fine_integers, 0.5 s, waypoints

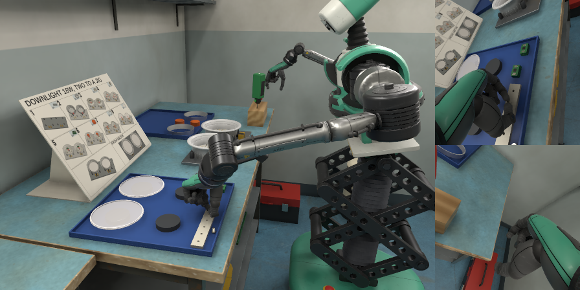R 383 -518 899, 1 -1 -100, 99 -17 1, 35, tips 15 13 125, 15 81 125, 6 43 74, -10 40 66, -22 39 59. L 445 532 794, -1 0 -100, -65 76 1, 0, tips 17 -36 107, 19 -55 108, 7 -44 68, -10 -41 61, -21 -40 55. Base. Camera 263 1178 1229, 22 -91 -36, -97 -24 0
38298,-51840,89877,23938,20157,-14,3466,1451,1251,12477,1463,8087,12527,607,4347,7445,-972,4011,6642,-2157,3912,5945,44547,53242,79366,10818,-29400,-33,0,1736,-3565,10653,1864,-5483,10833,661,-4361,6810,-1023,-4071,6059,-2129,-3998,5457,0,0,0

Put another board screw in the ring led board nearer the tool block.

38304,-51848,89868,23940,20158,-15,3490,1530,1153,12474,1524,8016,12555,608,4357,7476,-977,4096,6584,-2142,3919,5941,44559,53244,79332,10817,-29401,-33,507,1762,-3298,10655,1767,-6142,10837,660,-4310,7059,-1023,-4071,6259,-2129,-3998,5607,-1,0,0
